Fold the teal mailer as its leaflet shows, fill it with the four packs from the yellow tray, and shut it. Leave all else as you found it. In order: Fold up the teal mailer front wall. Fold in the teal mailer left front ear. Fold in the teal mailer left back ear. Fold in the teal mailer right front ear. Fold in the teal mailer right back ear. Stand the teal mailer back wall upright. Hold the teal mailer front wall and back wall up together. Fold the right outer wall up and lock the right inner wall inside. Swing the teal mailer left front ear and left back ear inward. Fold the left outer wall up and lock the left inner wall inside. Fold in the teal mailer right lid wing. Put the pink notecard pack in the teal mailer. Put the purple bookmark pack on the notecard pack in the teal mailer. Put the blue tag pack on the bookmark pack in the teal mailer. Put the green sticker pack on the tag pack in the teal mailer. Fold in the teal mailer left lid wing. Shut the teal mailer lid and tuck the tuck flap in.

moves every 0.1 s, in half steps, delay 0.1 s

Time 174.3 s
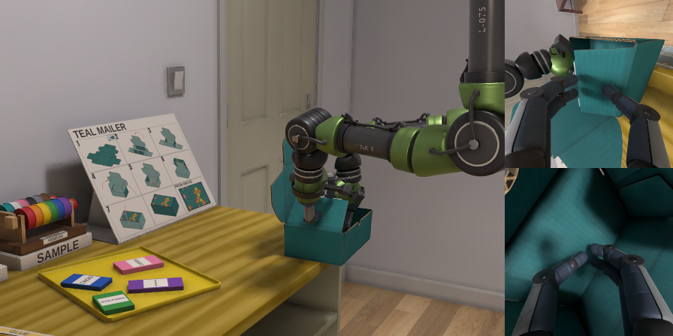C511 R544613611454585475419448473003t500489645i512510646m488509646e635536594 L540587586530554579465583456035t500529645i512476647m488477647e594537493

L493524495483498507500t500513501
Rt500472506 L492522497483496507500t500515500i500493500m500494500
L492524497487498506500t500514500i500494500
L494526499489498504500t500519501i500493500m500495500
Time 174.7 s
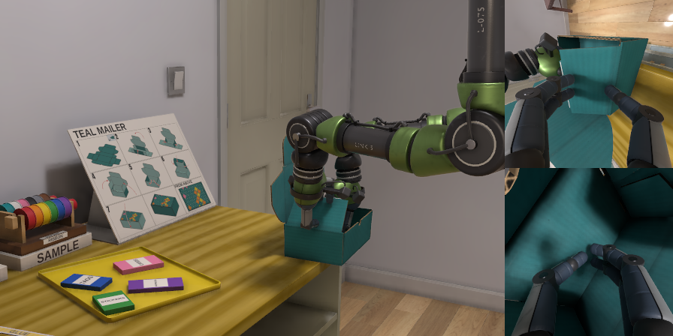C511 R545613611454585475419448473003t500489645i512510646m488509646e635536594 L539590584527562574462577449044t500531644i512470647m488471647e593537493

L494528499491498503500t500524501i500492500m500495500
Rt500473506 L496532501491498505500t500528501i500492500
L499536506482498509500t500532501
L504538513471496515500t500536501
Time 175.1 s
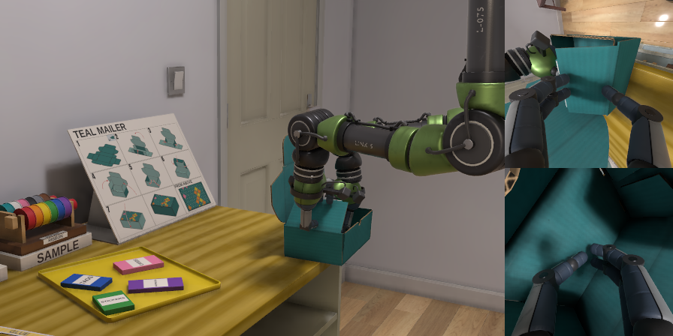C511 R545613611454585475419448473003t500489645i512510646m488509646e635536594 L538591584524566571461574445046t500527642i512463646m488465647e592537494

L507542517460494522500t500540501i500502500
L509542520453492527500t500521504i500504500m500502500
L511546520451490528500t500511504i500505500
L511552518451490528500t500506504i500505500m500504500
